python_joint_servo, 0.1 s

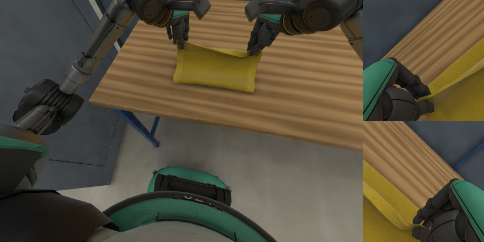R joints 69 42 -46 120 36 -86 47, 579 -112 90, 20 3 -98, 97 15 20, 0, tips 15 33 124, 21 48 125, 4 46 125, -12 47 122, -28 49 110. L joints 65 38 -41 120 33 -88 43, 577 107 90, 19 -3 -98, -97 16 -19, 0, tips 16 -39 126, 21 -52 126, 6 -54 127, -13 -46 121, -28 -49 109. Torso joints 136. Base. Head 12 50. Camera 185 16 347, 40 13 -91, 20 -98 -6
right.servo_j([1.199, 0.728, -0.796, 2.096, 0.620, -1.493, 0.816])
right.gripper.move(0.000)
right.move_thumb(0.015, 0.033, 0.124)
right.move_index(0.021, 0.048, 0.125)
right.move_middle(0.004, 0.046, 0.125)
right.move_ring(-0.012, 0.047, 0.122)
right.move_little(-0.028, 0.049, 0.110)
left.servo_j([1.134, 0.661, -0.718, 2.095, 0.578, -1.542, 0.752])
left.gripper.move(0.000)
left.move_thumb(0.016, -0.039, 0.126)
left.move_index(0.021, -0.052, 0.126)
left.move_middle(0.006, -0.054, 0.127)
left.move_ring(-0.013, -0.046, 0.121)
left.move_little(-0.028, -0.049, 0.109)
torso.move(0.136)
base.move(0.000, 0.000, 0.000)
head.move(0.210, 0.874)

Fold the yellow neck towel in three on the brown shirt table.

right.servo_j([1.247, 0.673, -0.804, 1.986, 0.691, -1.542, 0.765])
right.move_thumb(0.021, 0.073, 0.103)
right.move_index(0.018, 0.024, 0.112)
right.move_middle(0.006, 0.035, 0.118)
right.move_ring(-0.012, 0.048, 0.122)
left.servo_j([1.187, 0.608, -0.729, 1.979, 0.640, -1.586, 0.703])
left.move_thumb(0.021, -0.086, 0.098)
left.move_index(0.019, -0.028, 0.113)
left.move_middle(0.005, -0.037, 0.118)
